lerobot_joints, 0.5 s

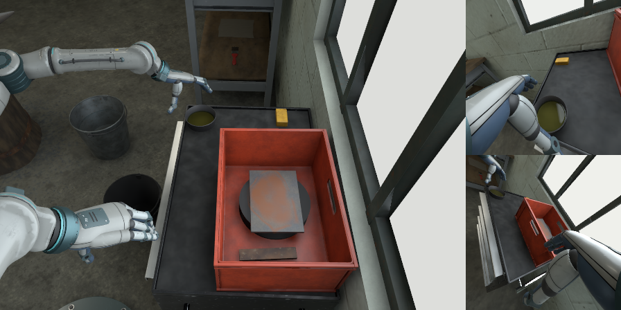R joints 154 51 65 123 85 80 -152, 428 -70 279, 0 0 -100, 94 33 0, 93, tips 15 -10 122, 21 103 119, 4 105 123, -13 105 119, -28 101 98. L joints 126 66 45 75 -62 -50 45, 654 448 110, 11 -29 -95, -92 -38 1, 93, tips 15 31 109, 21 -124 105, 4 -126 109, -13 -126 105, -30 -120 83. Torso joints 742. Camera 550 -383 844, 18 61 -77, 96 -28 0
{"right_j1.pos": 153.7, "right_j2.pos": 50.5, "right_j3.pos": 64.8, "right_j4.pos": 123.4, "right_j5.pos": 85.1, "right_j6.pos": 80.1, "right_j7.pos": -152.0, "right_grip.pos": 100, "right_thumb_x.pos": 14.8, "right_thumb_y.pos": -9.7, "right_thumb_z.pos": 122.0, "right_index_x.pos": 21.3, "right_index_y.pos": 103.4, "right_index_z.pos": 119.1, "right_middle_x.pos": 3.9, "right_middle_y.pos": 105.1, "right_middle_z.pos": 122.9, "right_ring_x.pos": -12.6, "right_ring_y.pos": 105.4, "right_ring_z.pos": 119.5, "right_little_x.pos": -28.4, "right_little_y.pos": 101.5, "right_little_z.pos": 98.4, "left_j1.pos": 126.2, "left_j2.pos": 65.8, "left_j3.pos": 45.3, "left_j4.pos": 74.9, "left_j5.pos": -62.5, "left_j6.pos": -50.3, "left_j7.pos": 45.3, "left_grip.pos": 100, "left_thumb_x.pos": 14.8, "left_thumb_y.pos": 31.5, "left_thumb_z.pos": 109.0, "left_index_x.pos": 21.2, "left_index_y.pos": -124.3, "left_index_z.pos": 105.1, "left_middle_x.pos": 3.9, "left_middle_y.pos": -125.9, "left_middle_z.pos": 108.9, "left_ring_x.pos": -12.7, "left_ring_y.pos": -126.3, "left_ring_z.pos": 105.0, "left_little_x.pos": -30.3, "left_little_y.pos": -119.7, "left_little_z.pos": 82.5, "t1.pos": 741.6}

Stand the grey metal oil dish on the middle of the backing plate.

{"right_j1.pos": 153.8, "right_j2.pos": 50.5, "right_j3.pos": 64.8, "right_j4.pos": 123.2, "right_j5.pos": 85.3, "right_j6.pos": 80.2, "right_j7.pos": -152.3, "right_grip.pos": 100, "right_thumb_x.pos": 14.8, "right_thumb_y.pos": -9.7, "right_thumb_z.pos": 122.0, "right_index_x.pos": 21.3, "right_index_y.pos": 103.4, "right_index_z.pos": 119.1, "right_middle_x.pos": 3.9, "right_middle_y.pos": 105.1, "right_middle_z.pos": 122.9, "right_ring_x.pos": -12.6, "right_ring_y.pos": 105.3, "right_ring_z.pos": 119.5, "right_little_x.pos": -28.4, "right_little_y.pos": 101.5, "right_little_z.pos": 98.4, "left_j1.pos": 121.7, "left_j2.pos": 62.3, "left_j3.pos": 45.9, "left_j4.pos": 70.0, "left_j5.pos": -60.1, "left_j6.pos": -46.7, "left_j7.pos": 42.3, "left_grip.pos": 100, "left_thumb_x.pos": 14.8, "left_thumb_y.pos": 31.2, "left_thumb_z.pos": 109.1, "left_index_x.pos": 21.3, "left_index_y.pos": -124.3, "left_index_z.pos": 105.2, "left_middle_x.pos": 3.8, "left_middle_y.pos": -125.9, "left_middle_z.pos": 109.0, "left_ring_x.pos": -12.7, "left_ring_y.pos": -126.7, "left_ring_z.pos": 105.3, "left_little_x.pos": -30.1, "left_little_y.pos": -119.9, "left_little_z.pos": 82.7, "t1.pos": 741.6}
